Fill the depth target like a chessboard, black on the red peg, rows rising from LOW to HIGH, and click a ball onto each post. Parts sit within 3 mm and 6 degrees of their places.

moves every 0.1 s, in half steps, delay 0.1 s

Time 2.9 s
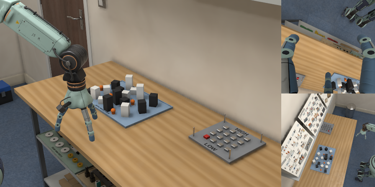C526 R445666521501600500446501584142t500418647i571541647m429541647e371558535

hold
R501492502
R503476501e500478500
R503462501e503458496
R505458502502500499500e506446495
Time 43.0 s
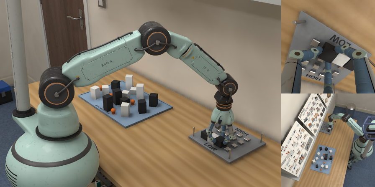C526 R578715571500600502441499581035t500477645i523513646m476513646e509601557

hold
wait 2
Rt500507498i488495496m512496496
Rt500500501i499500500m501500500
Rt500498500i502501500m498501500
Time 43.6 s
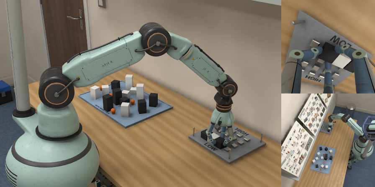C526 R578716571501600502441499581036t500476646i524513646m476514646e509601557

Rt500496500i503502500m497502500
Rt500496499
Ri502501500m498501500
Rt500497500m499500500
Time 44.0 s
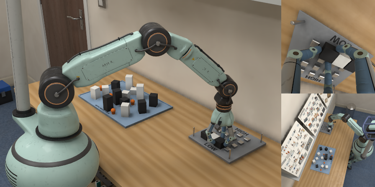C526 R578716571500600502441499581044t500472645i527515646m473516646e509601557

Rt500497501i501501500
R500490500t500495501i503502500m498502500
R499470503t500495501
R494448510500502500500
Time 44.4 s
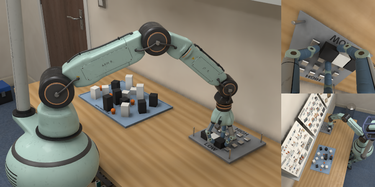C526 R578713571500600502441499581051t500467646i530517646m471517646e508599557

R483428524500506500500
R469426545500508500500m499500500
R453438568500512500500
R443460579501514502500
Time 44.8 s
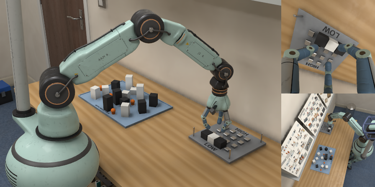C526 R571698580501600502446499584054t500465647i530517646m470517646e501587561

R440476586503516501500
R441488587503516501500
R439494588501514502500
R437496589501514502500
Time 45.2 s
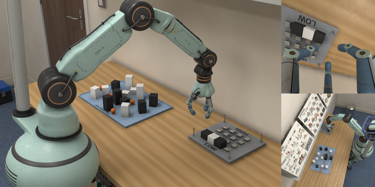C526 R558695599501600503456498590054t500465647i530517646m470517646e493580570

R439498588501516502500
R439500588501516502500
R437502589503514501500
R439500588503514501500
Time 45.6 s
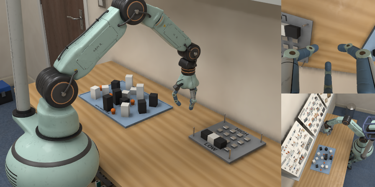C526 R544695619501600503467497594054t500465647i530517646m470517646e486578579

R439500588501514502500
R437500589501516502500
R437500589503516501500
R439500588503514501500
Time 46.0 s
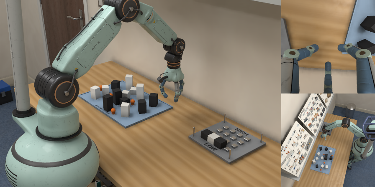C526 R530695639501600504479496598054t500465647i530517646m470517646e479579589

R439500588503514501500
R439500588503514501500
R437500589501516502500
R437500589501516502500
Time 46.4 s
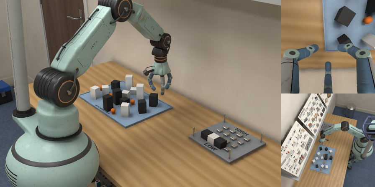C526 R516694658501600505490496599054t500465647i530517646m470517646e472582598

R438500591503514501500
R439500588503514501500
R437500589503516501500
R440504590503514501500
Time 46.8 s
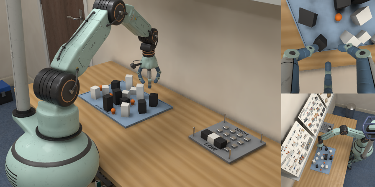C526 R502694678501600505502495600054t500465647i530517646m470517646e465589608

R440508590503514501500
R441512587503514501500
R443514579503512501500
R454514565503508501500
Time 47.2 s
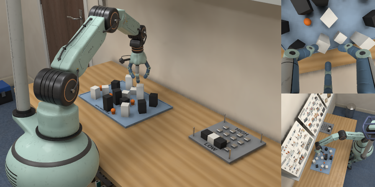C526 R489697697501600506512494599054t500465647i530517646m470517646e459601618

R470510544
R485506523
R495502509501500502500
hold
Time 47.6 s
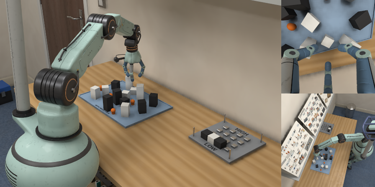C526 R485698703501600507514493599054t500465647i530517646m470517646e457607622

hold
hold
R500512500
R502530499502500499500
R502552499
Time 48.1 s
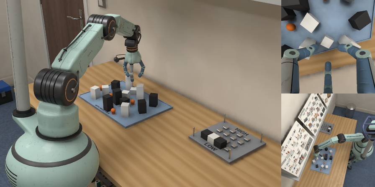C526 R485700703501600507514493599054t500465647i530517646m470517646e457609622

R502566499
R500564500
R500550500
R500534500
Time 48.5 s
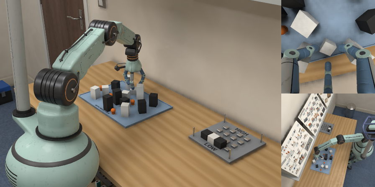C526 R485713703501600507514493599054t500465647i530517646m470517646e458616624

R500524500
R501512502
hold
hold
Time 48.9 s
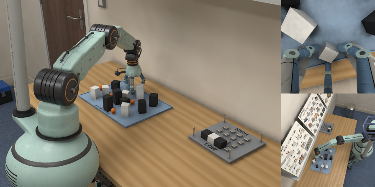C526 R485717704501600508514492599054t500465647i530517646m470517646e458619624

hold
Rt500505500i496498500m508495500
hold
Rt500505500i496498500m504498500
Rt500505500i496498500m503498500
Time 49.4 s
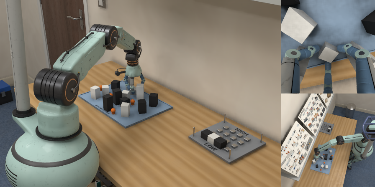C526 R485717703501600508514492599044t500470647i527516646m476514647e458619624

Rt500501499i498499499m502499499
Rt500505498i492495497m510495497
Rt500511495i484491493m517491492
Rt500515494i478489490m522488489
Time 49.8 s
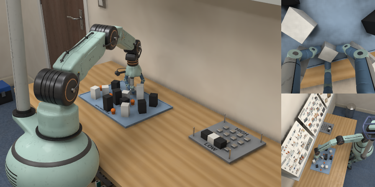C526 R485717703501600508514492599038t500473646i526514646m477512646e458619624

R499490498
R500470500m521490490
R500442500
R500414500
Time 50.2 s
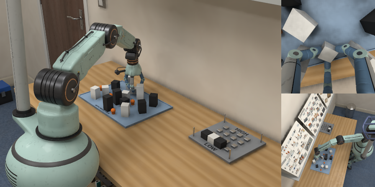C526 R485713703501600508514492599036t500475645i525513646m478511646e458614623

R506402490
R515406477498496501500
R530422456498492501500
R546446435498488501500
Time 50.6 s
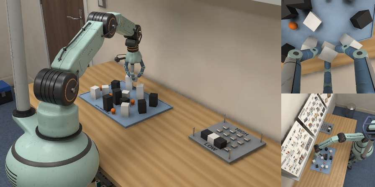C526 R487693700501600508512492599036t500475645i525513646m478511646e458599617

R558466418500486500500
R561484412500486500500
R561496412498486501500
R561504412497486499500
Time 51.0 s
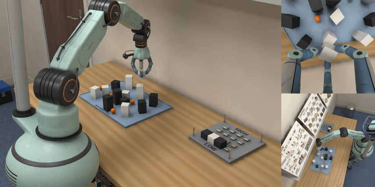C526 R500687682500600508501492600036t500475645i525513646m478511646e465586606

R561508412497486499500
R561508412498486501500
R562510413498488501500
R561512412500486500500
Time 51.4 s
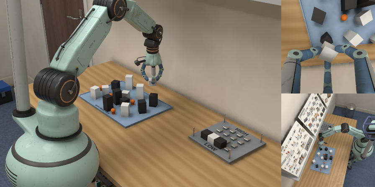C526 R514688663499600507491493599036t500475645i525513646m478511646e471580597

R560510414500486500500
R559508413499486498500i479491491m521491490
R561510412499486498500
R561510412498486501500
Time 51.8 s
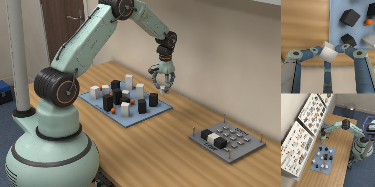C526 R527691643499600507480492598036t500475645i525513646m478511646e478578588

R561510412498486501500
R560510414500488500500
R562510413500488500500
R561510412499486498500
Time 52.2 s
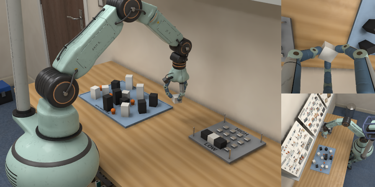C526 R541693624497600507470492595036t500475645i525513646m478511646e486578579

R559510413499486498500
R561512412500486500500
R563512411500486500500
R562510413499486498500m522492490
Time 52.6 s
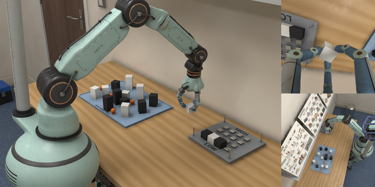C526 R554695604497600507460492591036t500475645i525513646m478511646e494582570

R560510414499486498500
R560510414500486500500
R560512414500486500500
R562514413500488500500i478491490
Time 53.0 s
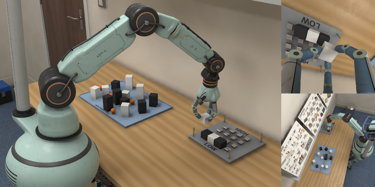C526 R568698585496600507450492586036t500475645i525513646m478512646e502588560

R559516417499488498500
R557518421499488498500
R544516436
R530512456500498500500
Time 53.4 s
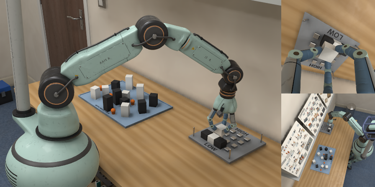C526 R581701567495600506443492581036t500475645i525513646m478512646e508598552

R516506479
R505504493
R502500499499500498500
hold
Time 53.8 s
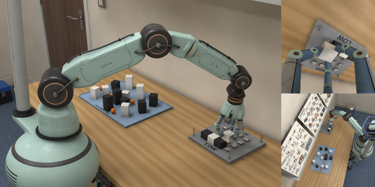C526 R584703563495600506442492581036t500475645i525513646m478512646e510600550

hold
R501516502497502499500t500512495i477492490
R499534503
R499544503497502499500
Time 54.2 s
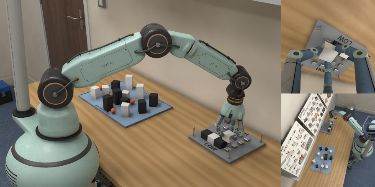C526 R584705563496600505443493582036t500476645i525514646m478512646e510602551

R500546500
R502536499
R500526500
R500518500
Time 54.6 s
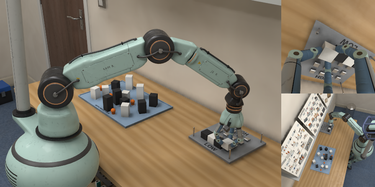C526 R584713563496600504443494582036t500476645i525514646m478512646e512607551

R498516501
R500508500
hold
R500500500
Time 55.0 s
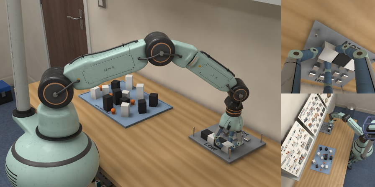C526 R584716563496600504443494582036t500476645i525514646m478512646e513608551

hold
Rt500509497i483494493m517493492
Rt500503499i494498498m506498498
Rt500499500i501500500m499501500
Rt500497500i502501500m498501500
Rt500497500i502502500m498501500
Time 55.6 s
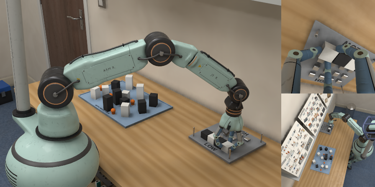C526 R584716563496600504443494582040t500474645i527515646m476513646e512608551

hold
Ri501501500m499501500
Rt500499500m498502500
R500498500t500495501i502501500m496503500
R500480500t500495501m496503500
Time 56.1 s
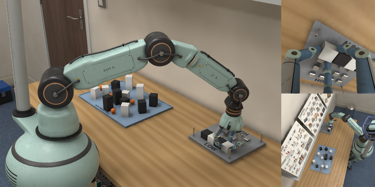C526 R584716563496600504443494582046t500470645i529516646m473515646e512608551

R497458504t500495501
R485436514500498500500i501501501
R468424529
R448432548500498500500
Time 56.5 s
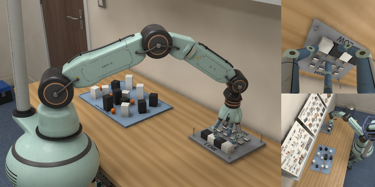C526 R580703566497600505442494582053t500466646i530517647m470517646e508597553

R434450561498496501500
R425468570498496501500
R423482574500496500500
R419492576500496500500
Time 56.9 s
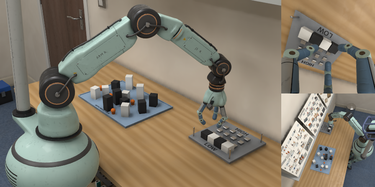C526 R565695581497600504440495580053t500465646i531518647m470517646e498582560

R421496575
R421500575498498501500
R421500575498496501500
R419500576500496500500
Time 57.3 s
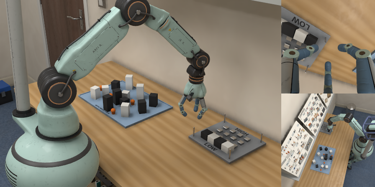C526 R547695598498600503438497579053t500465646i531518647m470517646e488575569

R421500575500496500500
R423500574500496500500
R423500574500496500500
R421500575
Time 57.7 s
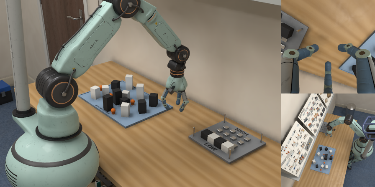C526 R530695614499600502436498577053t500465646i531518647m470517646e480571577

R421500575498496501500
R423500574
R421500575500496500500
R423500574
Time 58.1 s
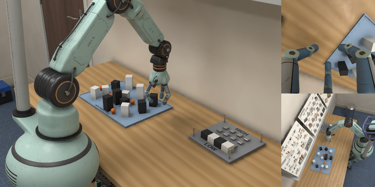C526 R512695631499600501434499575053t500465646i531518647m470517646e471570586

R421500575500496500500
R423502574500496500500
R423502574500496500500
R423504574
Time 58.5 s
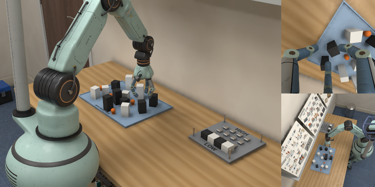C526 R495695647500600500432500573053t500465646i531518647m470517646e463571594

R421508575500498500500
R427512569500496500500
R435514563500496500500
R452512546
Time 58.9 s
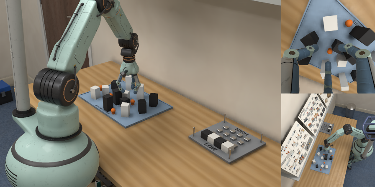C526 R479698663500600500430501572053t500465646i531518647m470517646e455576603

R471508528
R487504513
hold
R500500500
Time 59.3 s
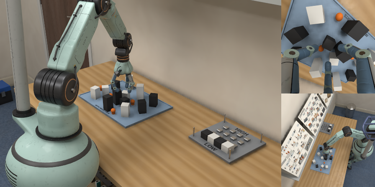C526 R474699666500600500430500572053t500465646i531518647m470517646e453578606

hold
R500504500
R500518500
R498534501502500499500
R500550500
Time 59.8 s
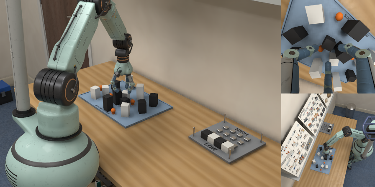C526 R474701666500600500430500572053t500465646i531518647m470517646e454579607

R500558500
R500548500
R500530500
R500514500
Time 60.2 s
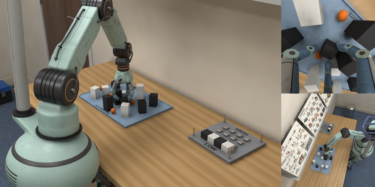C526 R474712667500600501430500572053t500465646i531518647m470517646e455585611

hold
hold
hold
Rt500504500i495497499m504498500
hold
